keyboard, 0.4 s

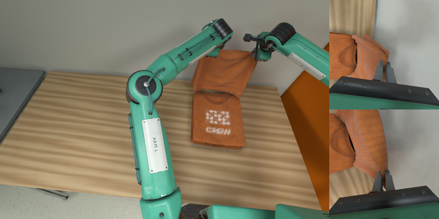R 434 534 692, 7 81 58, 8 -58 81, 8. L 220 533 713, 7 81 58, 10 -58 81, 7. Base. Camera 884, 1 83 56, 100 -1 0

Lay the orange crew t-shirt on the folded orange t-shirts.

R> a4 f19 s34 x1 L> a4 f20 s35 x1
